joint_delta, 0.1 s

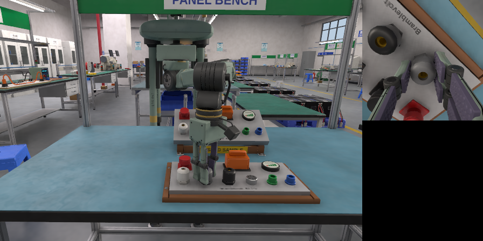R joints -34 100 97 53 78 90 -60, 893 89 54, 0 0 -100, 66 -75 0, 31. Torso joints 598. Base. Camera 1429 15 336, -97 1 -26, 1 100 1

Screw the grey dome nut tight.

R500495489502511505767498 B500500500
